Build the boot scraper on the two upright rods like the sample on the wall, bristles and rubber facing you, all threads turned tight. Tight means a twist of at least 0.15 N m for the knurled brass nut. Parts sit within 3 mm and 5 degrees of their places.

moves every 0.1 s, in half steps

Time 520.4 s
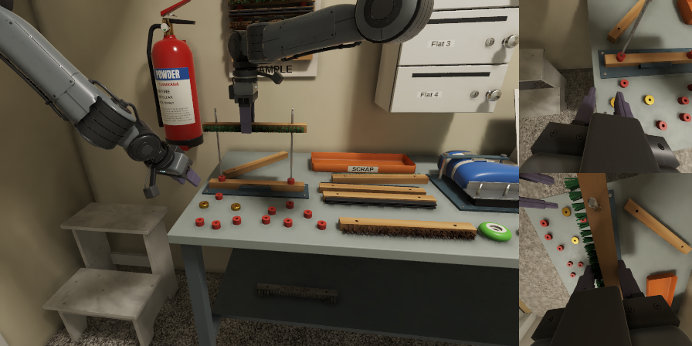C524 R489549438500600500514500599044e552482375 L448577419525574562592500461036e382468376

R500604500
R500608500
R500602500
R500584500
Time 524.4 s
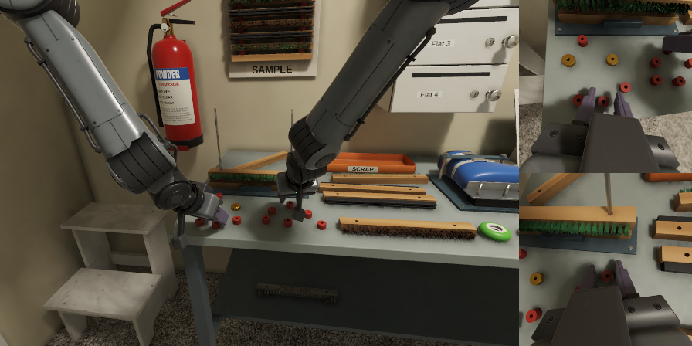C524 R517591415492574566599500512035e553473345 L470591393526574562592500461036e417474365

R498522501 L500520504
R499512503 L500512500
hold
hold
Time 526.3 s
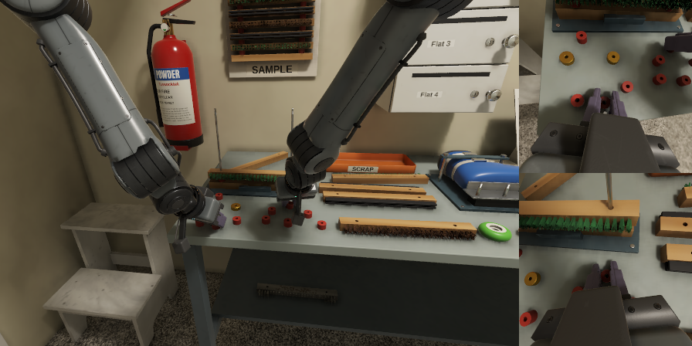C524 R517592415492574566599500512020e551474348 L470593393526574562592500461020e421475366

R502456503 L500458507
R499430510500498500500e549474465 L496436521
R499408522e556470466 L497418544e399486510
R504394533501498497500 L496408563e403484522
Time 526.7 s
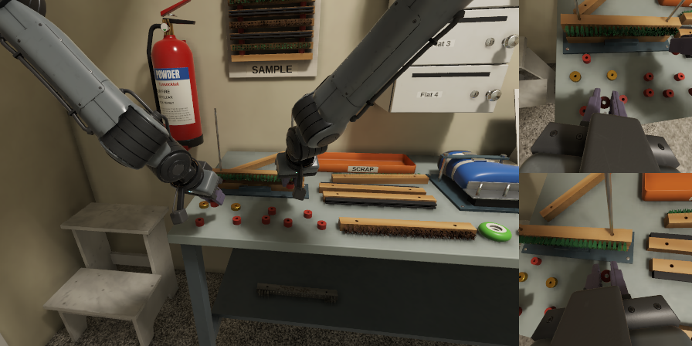C524 R517575418492575566599499513020e561469340 L470577399526575561592500461020e403473365

R505386535 L494404571
R507384531500498500500 L495404573
R509384527 L498404574
R511382526 L500402573
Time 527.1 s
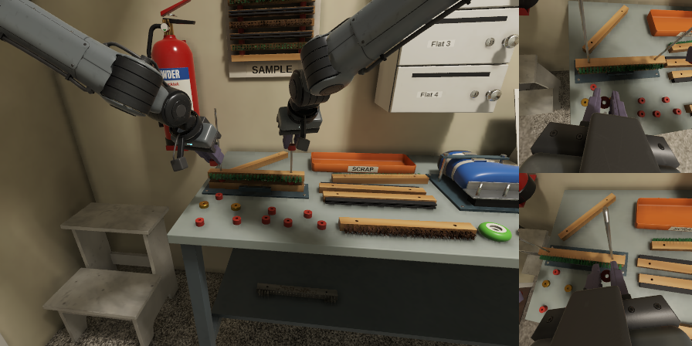C524 R519550425491575565599499515020e571461334 L469556415526575561592500461020e387469370

R512384528502502499500 L499400571e459488525
R510394539503504501500 L496404575
R505408551 L498410581
R502432550501502502500 L496418582
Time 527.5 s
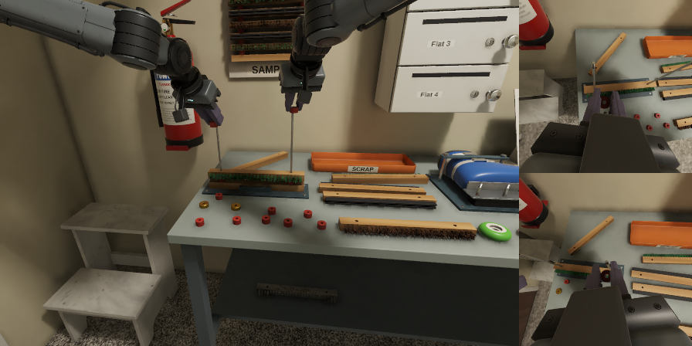C524 R520528433491575566599500513020e575457331 L468535431526575561592500461020e379466376

R500456542 L494428579
R499484526 L495444564
R498506513 L497462549
R499512503 L499486529
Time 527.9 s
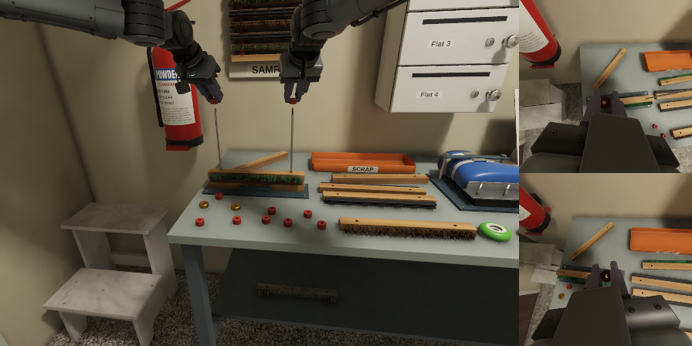C524 R520526438491575566599500513020e574460333 L467524444526574562592500461020e377467381

R501508502 L498506515
R500504500 L499512505
R500502500 L501508502
hold
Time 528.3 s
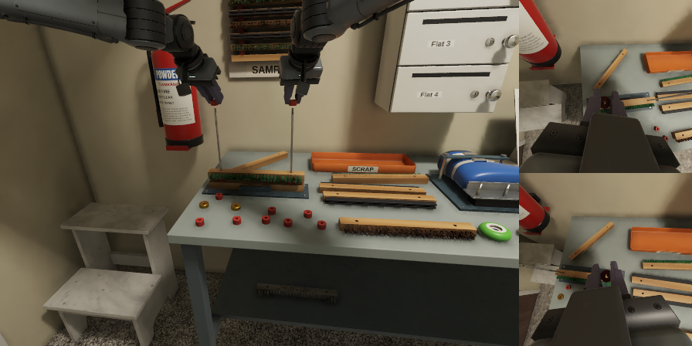C524 R520526438491575566599500513020e574460334 L467526446526574562592500461020e377467382

hold
hold
R501502502 L500504500
R500504504 L501506502
R499506503 L499506503e497502511
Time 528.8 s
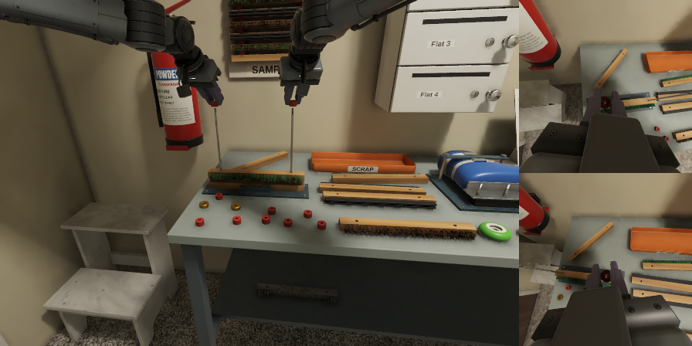C524 R520527439492574566599500513020e574460334 L467527446526574562592500461020e377467382

R498508501 L501506502
R500512500 L500512500
R502516499 L499516498
R501516497505500501500 L499516498505500497500
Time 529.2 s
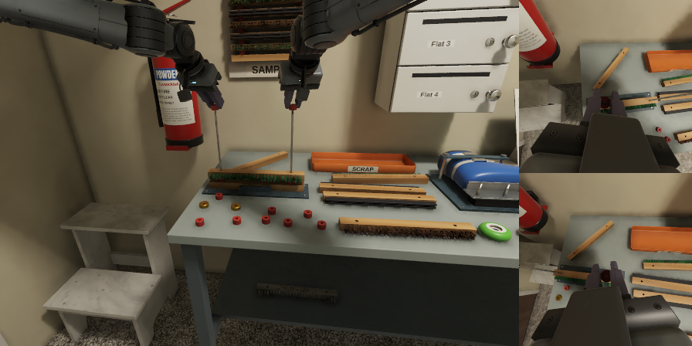C524 R520530439491574567599500513020e574461335 L467530446526574562592500461020e377467384

R500514496510500501500 L498514497509500495500
R501516495507500500500 L499516494
R501520497 L498520497
R499530498496500500500 L499530498495500503500
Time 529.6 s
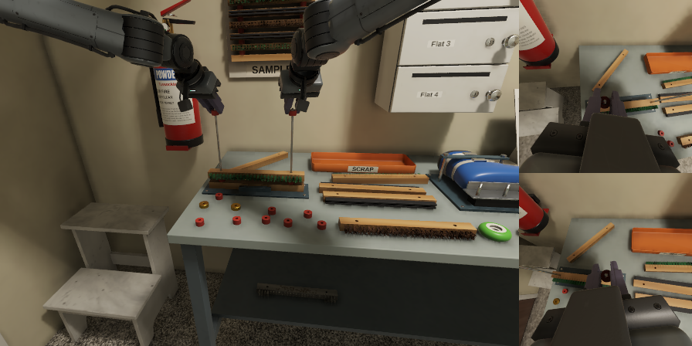C524 R520534439491571570599500513020e574461335 L467534446527571565592500461020e376467384

R500542500490500499500 L500542500493500504500
R501556502 L500556500493500504500
R501570502495500499500 L501570502
R500586500e484524528 L503586501497500499500
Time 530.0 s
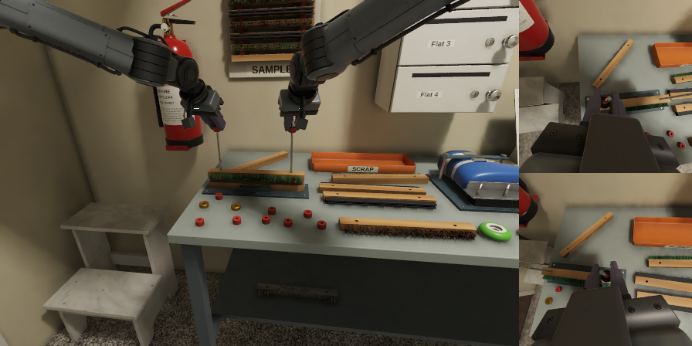C524 R520548439492574566599500512020e572464338 L467548446526574562592500461020e380470385

R500598500e480528533 L500598500
R500600500e473528533 L500598500
R500594500e469528533 L499594498
R500576500500500500500e474522530 L499578498
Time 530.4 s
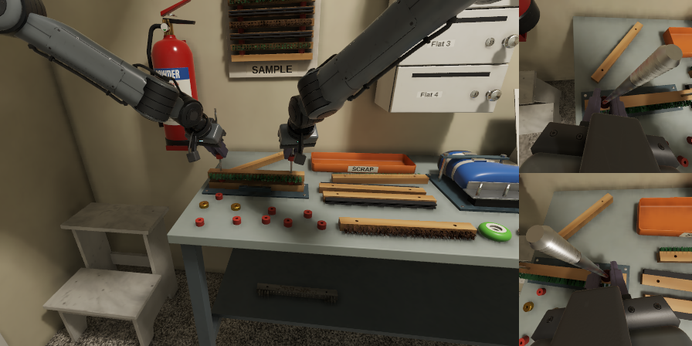C524 R520569439492574566599500512020e566471346 L467569446526574562592500462020e388474387

R500560500 L500560500
R502542499 L500540500
R500526500500500500516 L500526500498500501516
R499514498 L500514500
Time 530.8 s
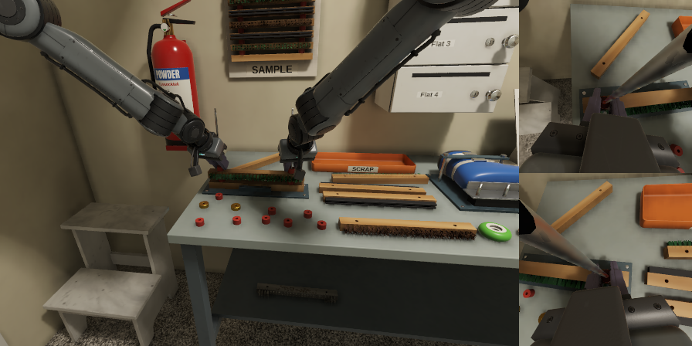C524 R520577439492574567599500512020e562474350 L467577446526575561592500462020e393476388

R500504500
hold
hold
hold
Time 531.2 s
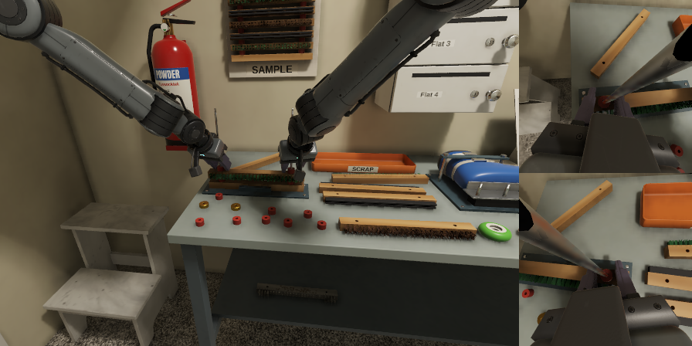C524 R520577439492574566599500512036e562474350 L467577446526575561592500462036e394477388

hold
hold
R503490482 L493492485
R508480463500498500521 L486484469
R523472446495492499500 L478478448
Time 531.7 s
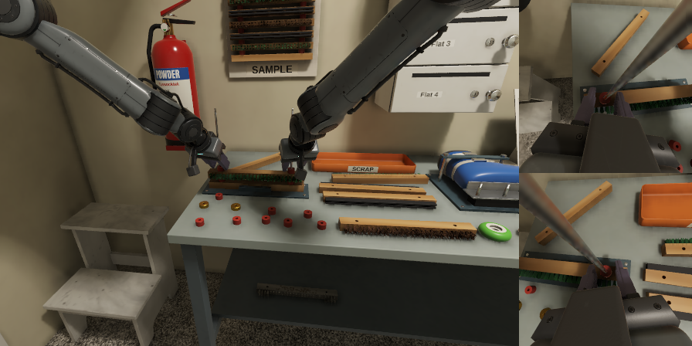C524 R521575435491574566599500513036e564472347 L466575443526575561592500461036e392475386

R542464446491482496500 L470476439e463478474
R569462463483464492500 L463486436e464478475
R591466477477450489500 L456500435e468478475
R607470484473444483500 L452512440502500499500
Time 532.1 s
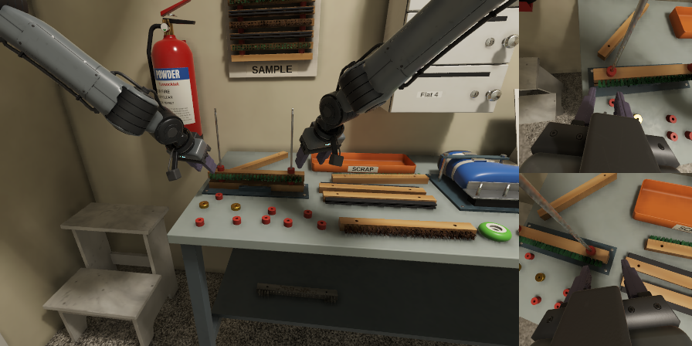C524 R535567426481583553593497537057e587461345 L457573429526575561592500461036e384471380

R610474477471442480500 L452520448503502501500
R610484473471442476500 L457522461
R613492471471442471500 L474518476500500500500
R619494472473442472500 L488512491
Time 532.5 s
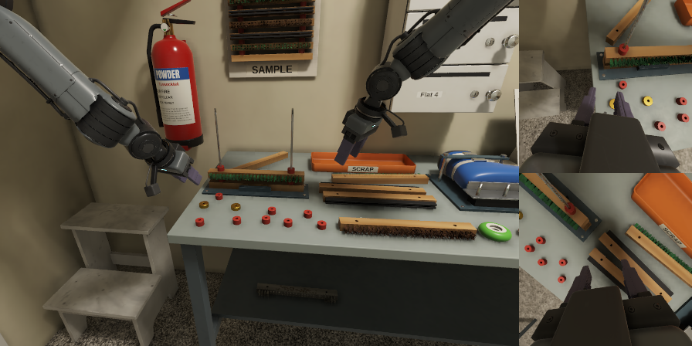C524 R559563420480595525567495574057e609446358 L449577420526574562592500461036e382468377

R623494474476440472500
R621496475479440473500
R610498477483444475500
R585506481489456481500
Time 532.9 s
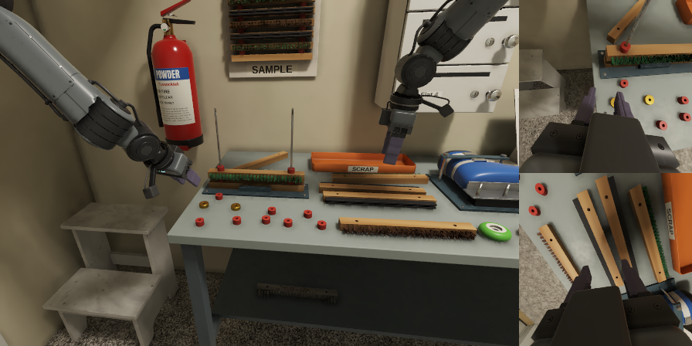C524 R585562414494600504528498596057e618437367 L448577420526574562592500461036e382468377

R557514489492470486500
R527520495496484493500
R509520499
R502514499
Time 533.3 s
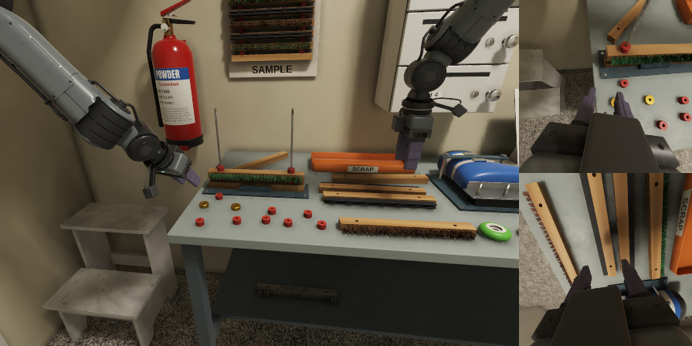C524 R592566413499600500513500599057e618439369 L448577420526574562592500461036e382468377

R500510500
hold
hold
hold
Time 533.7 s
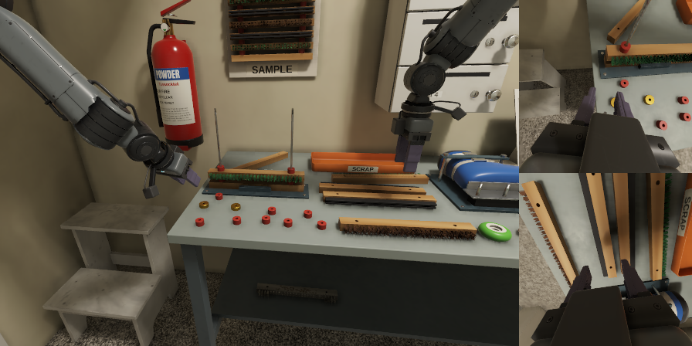C524 R592567413500600500514500599057e617440369 L448577420526574562592500461036e382468377

R489512502
R476526503
R458544504
R448558506
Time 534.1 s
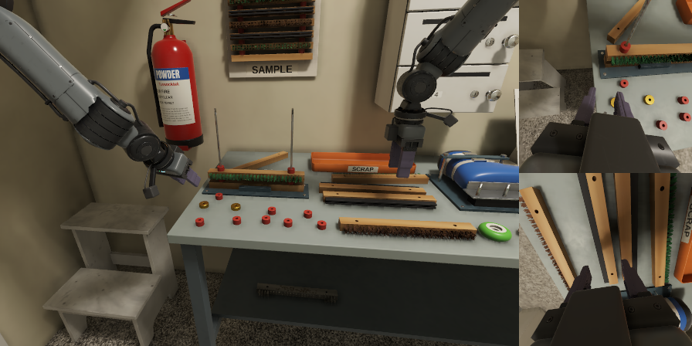C524 R588573413499600500514500599057e613446369 L449577420526574562592500461036e382468377

R441568508
R443572507
R461566505501500497500
R480556503
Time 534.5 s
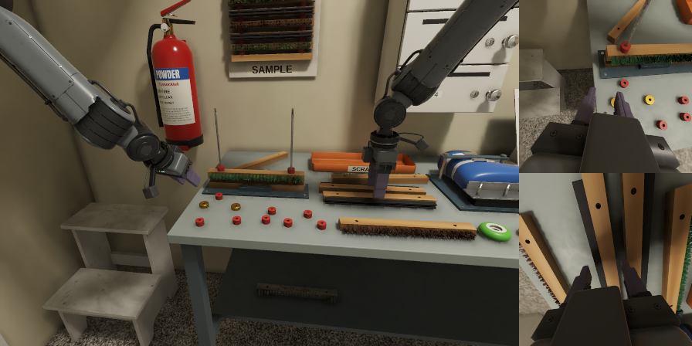C524 R576588415500600500514500599057e602459371 L448577420526574562592500461036e382468377

R496542500
R501530502
R500516500
hold
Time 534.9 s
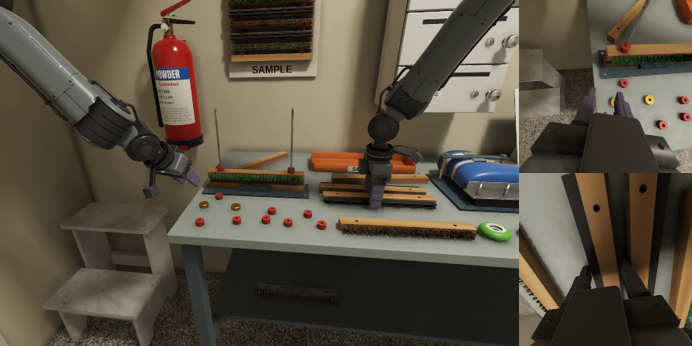C524 R576595415501600500514500599057e597464374 L448577420526574562592500461036e382468377

hold
R500500500500500500472
hold
R500500500
hold
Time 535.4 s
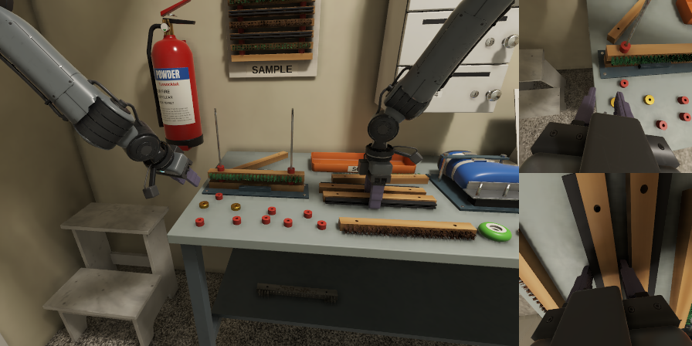C524 R576595415501600500514500599045e597464374 L448577420526574562592500461036e382468377

hold
hold
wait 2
R500480500
R497458499
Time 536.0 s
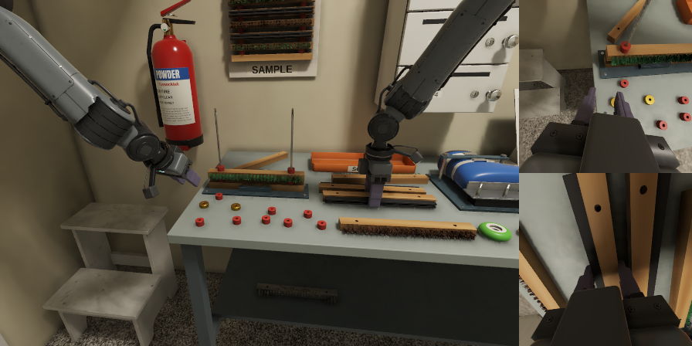C524 R575593415500600500514500599043e598463373 L448577420526574562592500461036e382468377

R481438493503500501500
R459426487506500499500
R431430479510498497500
R410440475512496497500
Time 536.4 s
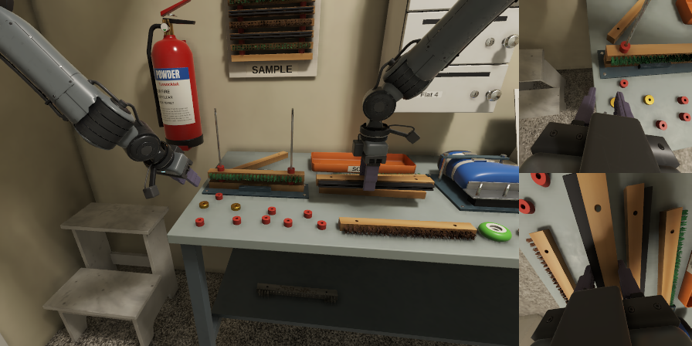C524 R567579412502600504513495599043e605455367 L449577420526574562592500461036e382468377

R401442476511496498500
R402440482511498498500
R404438493511498498500
R403434498508498498500
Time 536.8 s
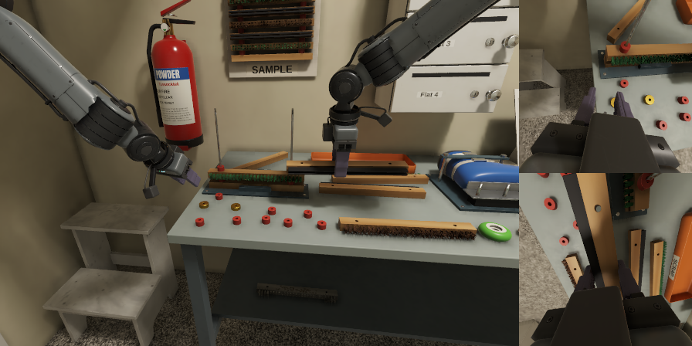C524 R545565408503599513511487599043e603455362 L449577420526574562592500461036e382468377

R406430511
R408428518503500498500
R412426525
R415426530
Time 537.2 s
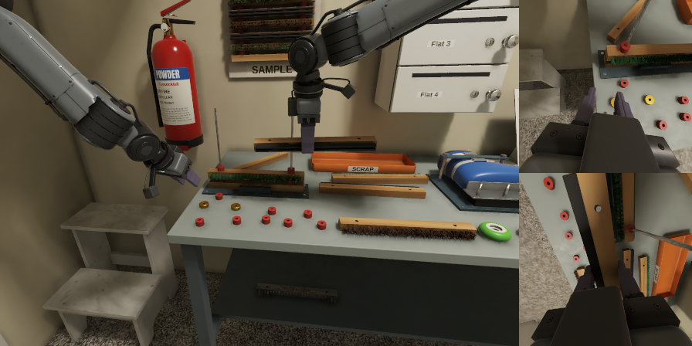C524 R525549412505599515510484598043e598462369 L448577419526574562592500461036e382469377

R418428538497500499500
R418432546496500500500
R415436549492502502500
R417440555490502503500
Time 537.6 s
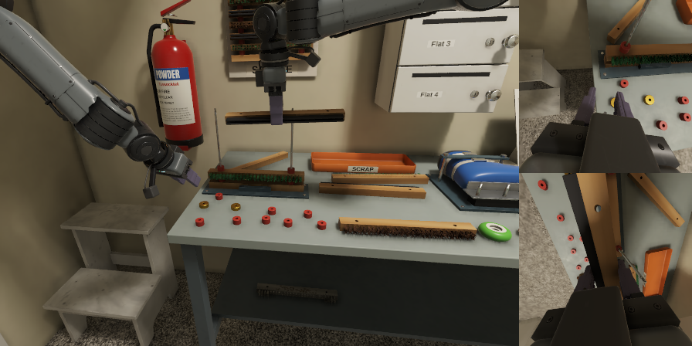C524 R507534421504599512511488599043e586472380 L449577420526574562592500461036e382469377

R424450563488502503500
R432462565488504503500
R449476555489504505500
R464488541493502504500
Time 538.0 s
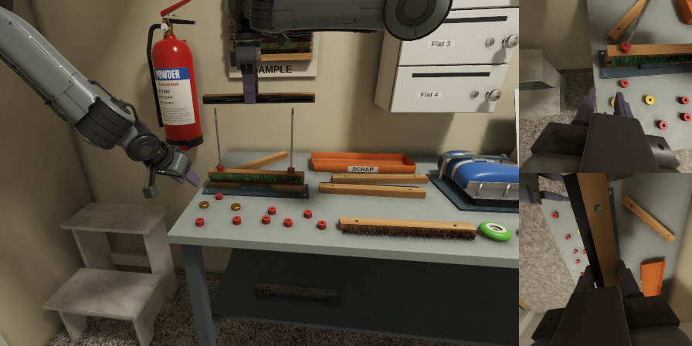C524 R492525435501600502513498599043e564480382 L448577420526574562592500461036e382468377

R481502523497502502500
R493512511498500501500
R499512503
R500508500
